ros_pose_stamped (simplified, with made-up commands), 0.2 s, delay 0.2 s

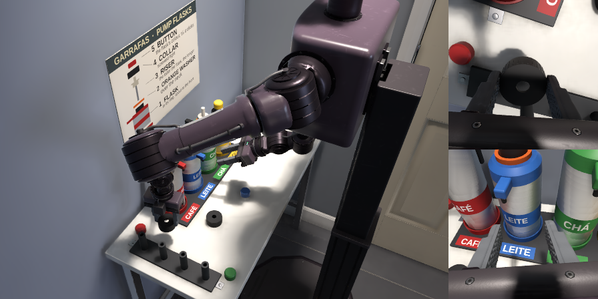R 363 -23 170, 84 24 -48, 28 -96 0, 50. L 419 250 97, 0 0 -100, -98 -22 0, 53. Base. Camera -117 863 1111, 35 -65 -67, -88 -47 0
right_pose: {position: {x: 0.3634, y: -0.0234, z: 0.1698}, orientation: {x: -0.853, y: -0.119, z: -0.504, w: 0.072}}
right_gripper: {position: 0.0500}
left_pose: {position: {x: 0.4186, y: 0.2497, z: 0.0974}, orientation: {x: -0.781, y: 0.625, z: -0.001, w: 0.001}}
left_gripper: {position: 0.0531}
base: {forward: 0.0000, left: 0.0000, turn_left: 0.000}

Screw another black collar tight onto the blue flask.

right_pose: {position: {x: 0.3801, y: 0.0103, z: 0.1949}, orientation: {x: -0.861, y: -0.028, z: -0.508, w: 0.013}}
left_pose: {position: {x: 0.4088, y: 0.2274, z: 0.1873}, orientation: {x: -0.854, y: 0.521, z: 0.002, w: -0.001}}
left_gripper: {position: 0.0433}
base: {forward: -0.0001, left: 0.0001, turn_left: 0.000}
